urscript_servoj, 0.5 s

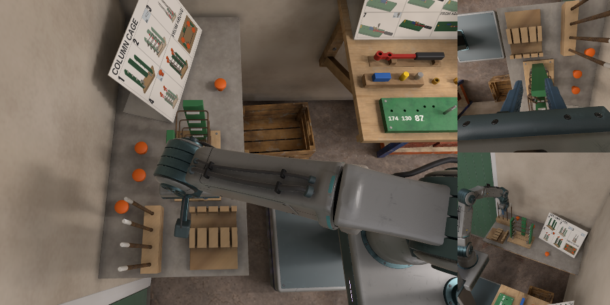R joints -9 24 -26 99 13 59 69, 552 -93 358, 1 0 -100, 100 -1 1, 36. Torso joints 606. Base. Camera 491 33 1028, -2 -31 -95, -100 3 2
servoj([-0.1605, 0.4261, -0.4536, 1.7282, 0.2190, 1.0297, 1.2080])
rq_move(171)
set_torso([0.606])
set_base([0.000, 0.000, 0.0000])

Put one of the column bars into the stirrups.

servoj([-0.1627, 0.4317, -0.4548, 1.7207, 0.2145, 1.0389, 1.2128])
set_base([0.075, 0.000, -0.0011])
